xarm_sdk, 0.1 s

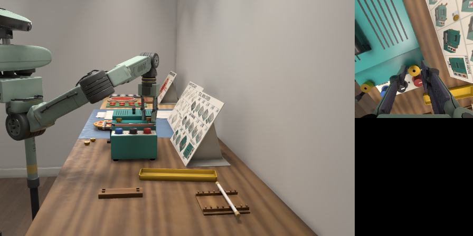R 581 348 176, 0 0 -100, 100 9 0, 34. Base. Camera 1209 -1003 473, -34 92 -20, 94 35 2
arm.set_servo_cartesian([580.9, 347.9, 176.2, 179.9, 0.1, 95.3])
arm.set_gripper_position(242)
base.move(0.0, 0.0, 0.0)

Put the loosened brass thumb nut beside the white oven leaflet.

arm.set_servo_cartesian([580.7, 348.9, 176.2, 179.9, 0.1, 63.8])
base.move(0.1, 0.0, 0.0)
